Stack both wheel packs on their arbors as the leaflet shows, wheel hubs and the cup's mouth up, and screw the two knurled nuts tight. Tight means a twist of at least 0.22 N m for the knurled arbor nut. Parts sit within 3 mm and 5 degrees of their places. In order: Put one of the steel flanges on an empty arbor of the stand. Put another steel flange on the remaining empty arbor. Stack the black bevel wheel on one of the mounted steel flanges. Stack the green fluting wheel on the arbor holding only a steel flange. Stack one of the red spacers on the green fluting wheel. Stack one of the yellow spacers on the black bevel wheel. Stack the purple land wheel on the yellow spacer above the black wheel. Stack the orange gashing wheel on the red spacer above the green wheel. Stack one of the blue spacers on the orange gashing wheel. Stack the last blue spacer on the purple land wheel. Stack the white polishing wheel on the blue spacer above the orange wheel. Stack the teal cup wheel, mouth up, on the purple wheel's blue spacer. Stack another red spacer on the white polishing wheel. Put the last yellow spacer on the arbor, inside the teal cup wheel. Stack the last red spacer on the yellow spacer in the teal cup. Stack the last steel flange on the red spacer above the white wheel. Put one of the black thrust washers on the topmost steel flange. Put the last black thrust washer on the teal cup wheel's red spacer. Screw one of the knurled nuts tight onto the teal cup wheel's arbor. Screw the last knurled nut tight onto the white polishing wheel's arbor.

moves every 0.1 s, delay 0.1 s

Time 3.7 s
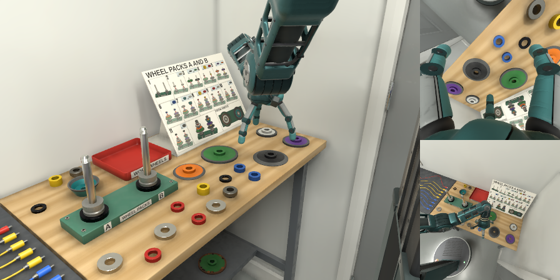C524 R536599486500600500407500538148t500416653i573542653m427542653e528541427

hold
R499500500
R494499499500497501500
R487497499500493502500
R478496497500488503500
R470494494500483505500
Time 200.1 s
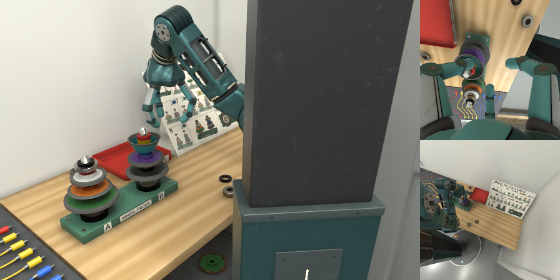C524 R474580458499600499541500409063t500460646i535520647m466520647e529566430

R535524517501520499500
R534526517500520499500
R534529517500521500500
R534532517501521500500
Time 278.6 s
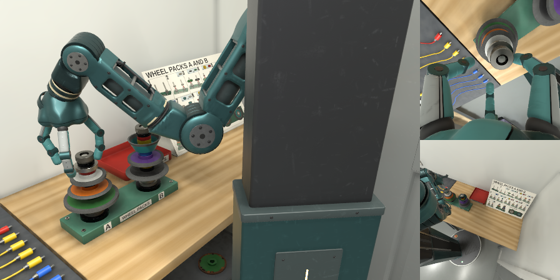C524 R424586417500600501596500470073t500459652i546527654m464521653e492569421

R490500486i485491498
R486500488i483490497
R484500491i483490497
R485500495
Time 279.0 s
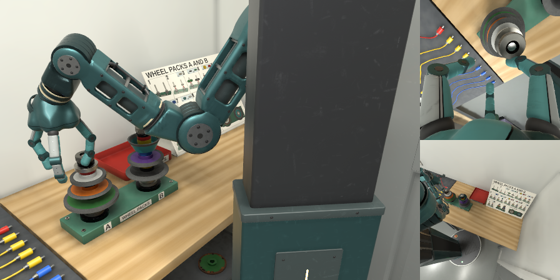C524 R420586411500600500595500470062t500459652i531518651m464521653e489567418

R489500502i501500501
R492499510i506503502
R494500515i507504502
R494500516
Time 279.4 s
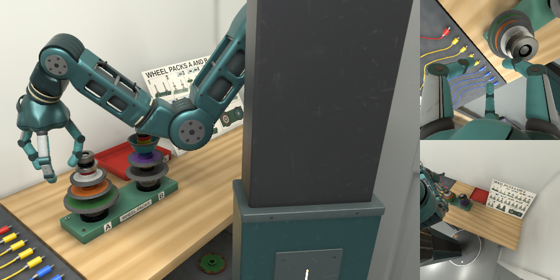C524 R416586413500600500596500471061t500459652i529517651m464521653e486565419

R496502519i508505502
R499502521i510506502
R505503521i512507502
R510503518i514508502
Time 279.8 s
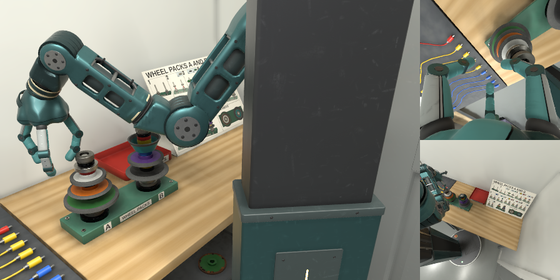C524 R414586420500600500596501471059t500459652i527516651m464521653e486565422

R515503515i516509502
R517503512i518510503
R520504511i521512503
R521502508i518511502
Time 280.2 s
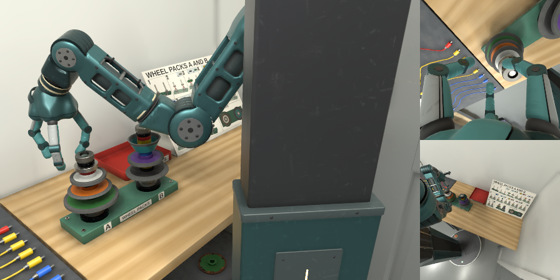C524 R419587425500600500596500471069t500459652i540523653m464521653e489568425

R523499503i503502500
R524500498i493496500
R516501497i490494499
hold
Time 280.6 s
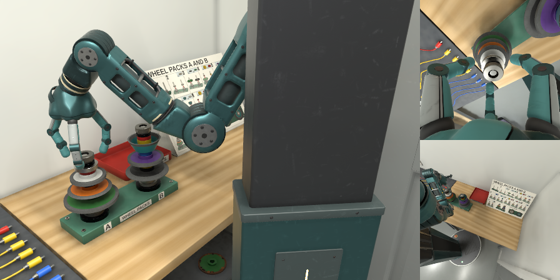C524 R428586426499600500596501471069t500459652i540523653m464521653e495571425

R501500500
hold
Rt500502501i498499500m503498500
Rt500504501i496497500m505497500
Rt500504500
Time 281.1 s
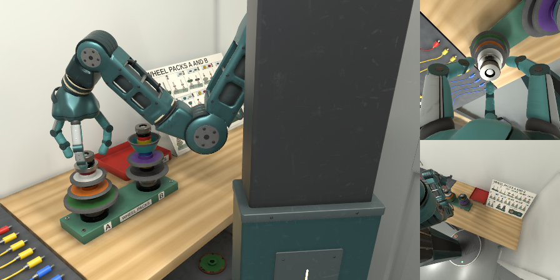C524 R428587426500600500596500471062t500461653i535520653m467519653e495571425

Rt500505500i496497500m505497500
Rt500506500i496497500m505497500
Ri496497500m505497500
Rt500505500i496497500m505497500
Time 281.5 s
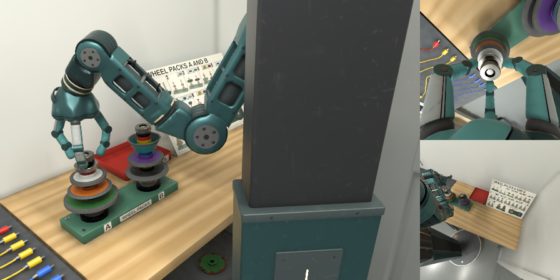C524 R428587426500600500596500471049t500468653i530517653m472516653e495571425

Rt500505500i496497500m505497500
Rt500505500i496497500m505497500
Rt500505500i496497500m505497500
Rt500505500i496497500m501500500
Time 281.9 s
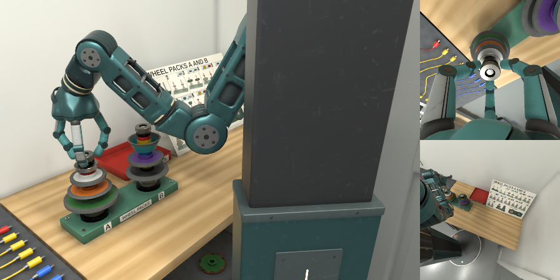C524 R428586426500600500596500471039t500473653i525515652m477513653e495571425

Rt500501500i496497500
Rt500502499i499499500m503498499
Rt500511495i488493494m516491493
Rt500519492i479488489m525486487
Rt500520491i478487488m525486486
R500499500500502500500i478487488
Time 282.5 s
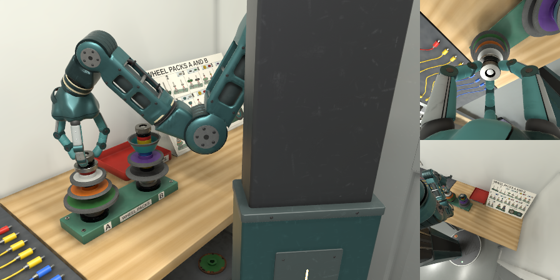C524 R428587426500600500596500471034t500475652i522513652m479512653e495571425

R500499500500510500500t500520491i477487487m525485485
R500499500500520500500
R500499500500525500500t500522490i474485485m528483483
R500499500500527500500t500525488i471483482m531482480
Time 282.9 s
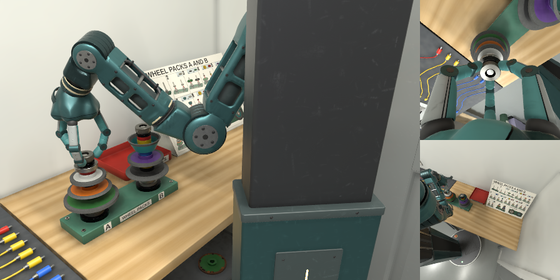C524 R428587426500600500587500450033t500476652i522513652m479512652e494571424

R501499500500527500500t500525487i470483481m532481479
R501499500500526500500
R501499500500518500500
hold
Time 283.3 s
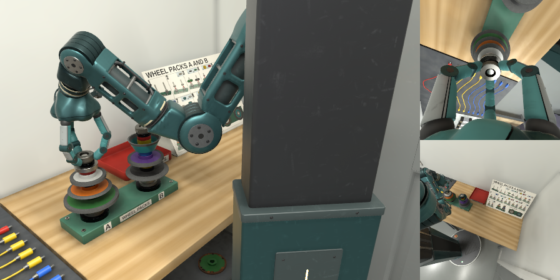C524 R427587425500600500567500426033t500476652i523513652m480511652e491569421

Ri469482480m529483480
hold
Rt500520491i475486487m523487487
R502498501t500507498i491495497m508495497
R502497501t500499500i500500501m499500500
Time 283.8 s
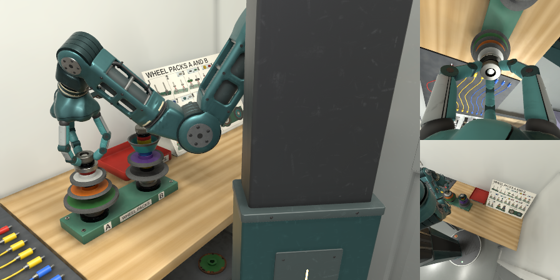C524 R427587425500600500567500426033t500475652i523513652m480511652e491569421

R501490503t500499500i501500500
R499482506500500500500t500499499i501501499m499501499
R494476515500498500500t500499499i502501499m500500499
R491475525500496499500t500494500i505503500m495503500
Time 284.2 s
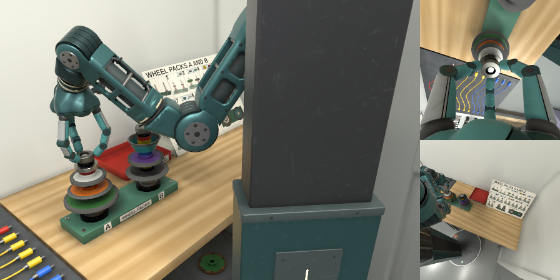C524 R427582427499600500566500425037t500473652i524514652m478513652e488567422

R490480537t500489500i510506500m489506500
R493487544500500500500t500485500i513508500m485509500
R498493549t500483500i516509500m484509500
R500495549t500484500i514508500m485509500
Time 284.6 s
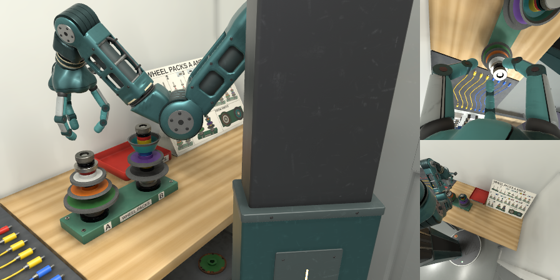C524 R423575442500600500568500427063t500460652i535520652m467519652e482563431

R501497541501501500500i509505500
R501499529
R500500515
R500500505
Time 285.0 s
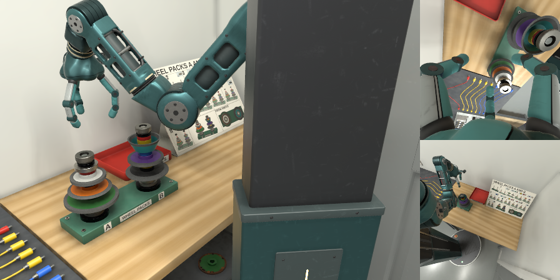C524 R423574458500600500567500426089t500447652i546527652m455526652e482562437

hold
hold
hold
hold
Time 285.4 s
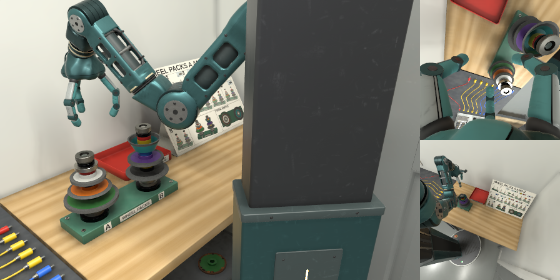C524 R423574458500600501567500426090t500447652i546527652m454526652e482562437

hold
hold
hold
hold
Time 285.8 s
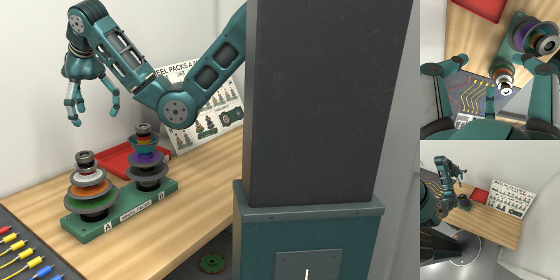C524 R423574458500600501567500426090t500447652i546527652m454526652e482562437

hold
hold
hold
hold
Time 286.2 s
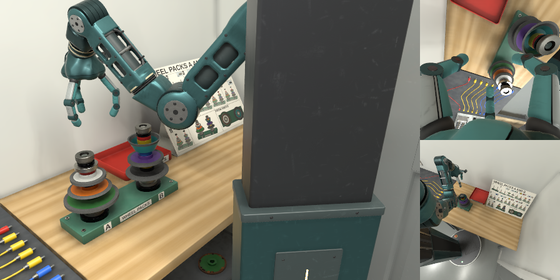C524 R423574458500600501567500426090t500447652i546527652m454526652e482562437

done
